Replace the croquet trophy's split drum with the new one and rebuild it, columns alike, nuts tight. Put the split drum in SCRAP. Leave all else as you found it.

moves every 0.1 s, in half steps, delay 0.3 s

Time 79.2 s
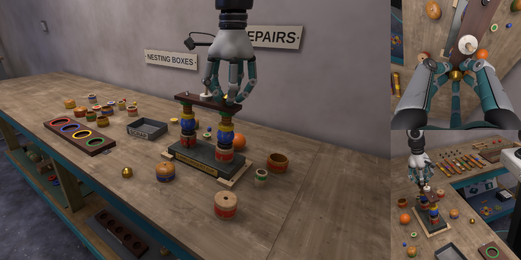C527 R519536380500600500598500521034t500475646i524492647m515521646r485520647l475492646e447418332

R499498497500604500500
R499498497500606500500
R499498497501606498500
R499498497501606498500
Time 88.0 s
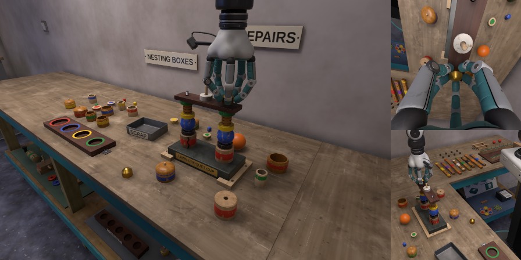C527 R519536380500600500598500518026t500479647i520493647m512517647r487518646l480493647e447418332

R501500498500394500500t500507496i492502495m494491494r505494495l509503494
R499500497500394500500t500512495i487504492m491487492r508490492l514506492
R501498498500394500500t500513494i485504491m490485491r510488492l516507491
R501498498501394498500t500512494
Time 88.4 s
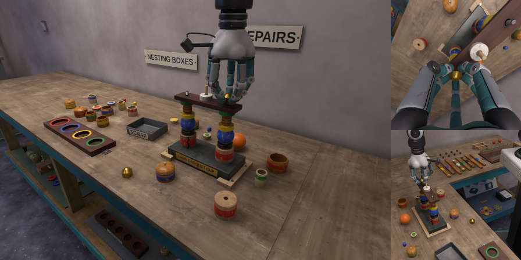C527 R519536380500600500569500572024t500480647i518494648m511516648r488516647l481493647e447418332

R500498500501394498500
R500498500501394498500r508489493
R500498500500394500500
R500498500500394500500
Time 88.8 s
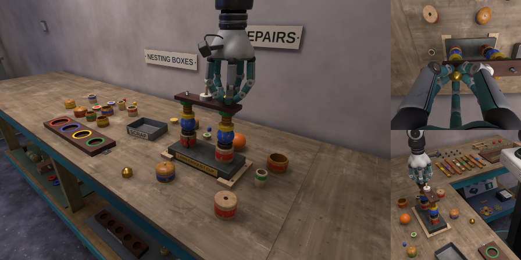C527 R518536380500600501497499600021t500482647i517495646m511515647r489515646l482494646e447418332

R500498500501394498500
R498496499501394498500
R498496499501394498500
R500494500500394500500
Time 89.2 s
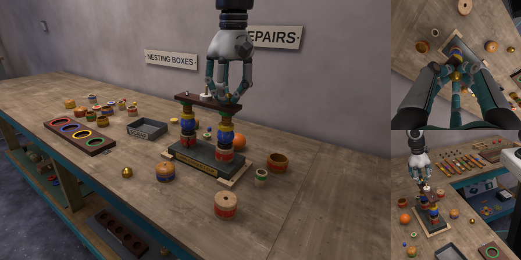C527 R519536380500600500426500568021t500482647i518494646m511515647r489515646l482494646e447418332

R498492499500394500500
R498492499501406498500
R498492499501446498500
hold
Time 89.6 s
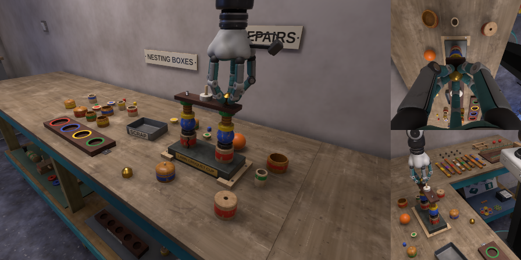C527 R519536380500600500400500495021t500482647i518495646m511515647r489515646l482494646e447418332

R498492499502498501500
hold
hold
R499498497500500500500
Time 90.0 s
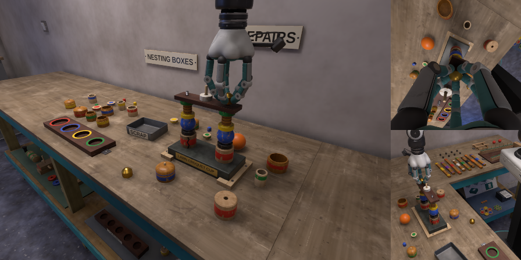C527 R519535380500600500408500462021t500482647i518495646m511515647r489515646l482494647e447417332

Rm491485490r508488492l514506492
hold
hold
R499498497
hold
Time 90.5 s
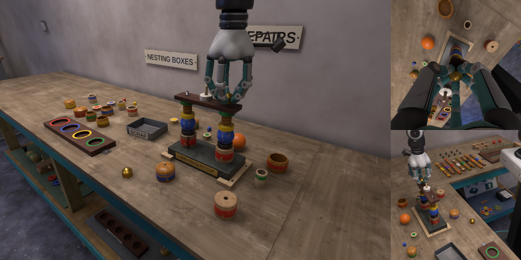C527 R519536380500600500408500461021t500482647i517494646m511515647r489515646l482494647e447418332

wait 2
R498494499t500510494i487503493m492487492r507490493l512505493
R498492499500502500500t500504498i495501498m497495497r503496498l505502498
R498492499500504500500t500499500i500501500m500501500r500501500l499500500
R498492499501510498500i501500500
R498494499501538498500m500500499r499500500
R499498497500570500500t500499499i500500499m500500499r499500499l499500499
R499500497502586501500t500498499i501500499m501501499r498501499l498499499
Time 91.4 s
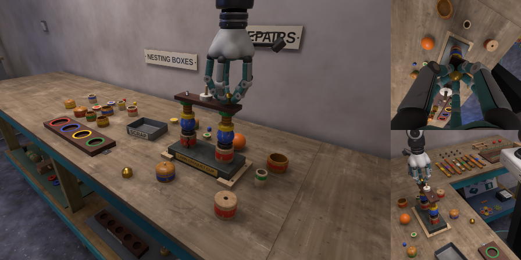C527 R519535380500600500407500464024t500480647i519494647m512516648r488517647l481493647e447417332

R499500497502590501500t500494500i505499499m503505500r496505500l494498500
R499500497500590500500t500494500i506499499m503505499r496505500
R499500497499590502500t500497500i504499500m502504500r498503501l497499501
R498500499500590500500m500501500
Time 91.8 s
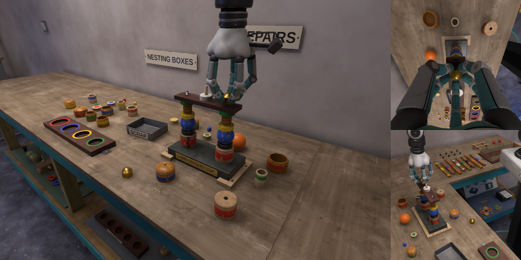C527 R519535380501600501401500515028t500478646i521493647m513517647r487518646l479493646e447417332

R499500497500590500500r501499500
R499500497500590500500i499500501r501499500
R499500497500584500500i499500500
R499500497500552500500
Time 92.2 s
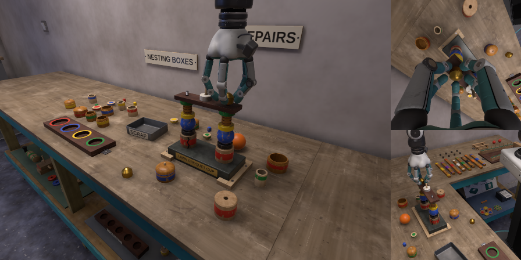C527 R519535380501600500432500574037t500474647i525492646m515521647r484521647l475492647e447417332

R499500497502518501500
hold
R499498497500500500500
hold
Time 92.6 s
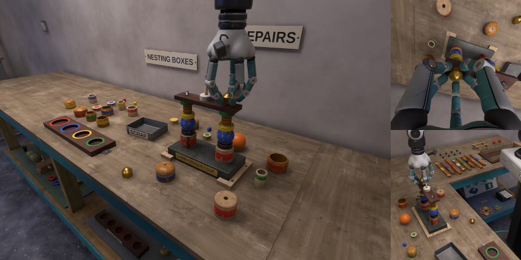C527 R519536380501600500474500597035t500474647i524492646m515521647r485521647l475492647e447417332

hold
R499498497500498500500t500502500i499500500m499498500r501499500l503501500
R499498497500496500500t500505500i496501500m497496500r503496500l506502500
R499498497500496500500t500505500m497496500
R499498497500488500500t500505500i496501500m497495500r503496500l506502499
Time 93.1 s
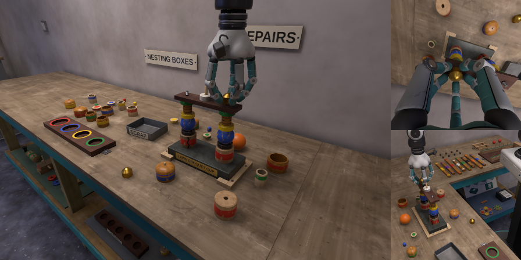C527 R519536380500600500475500597035t500474647i524492646m515521647r485520647l475492647e447417332

R499498497500452500500t500505500i495501500m497495500r503496500
R499498497500416500500t500500499i495502500m498497500r503496500l501500499
R498498499500398500500t500499499i495502500m500499499r500500499
R498498499500394500500t500505498i496501497m496494496r504496497l506503497
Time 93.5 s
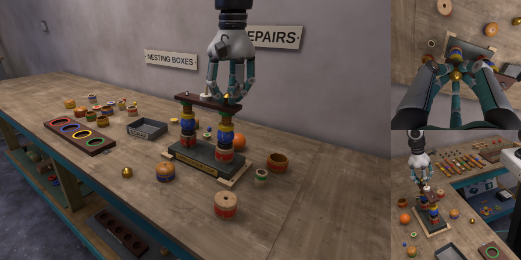C527 R519536380500600500470500595026t500479647i521493646m512517647r487517647l480493647e447418332

R499498497500394500500t500510497i490503494m493489494r508491494l512505495
R501496498500394500500t500513494i485505490m490486491r511486491l517506491
R499494497500394500500m490486491
R499494497502394501500r509487492
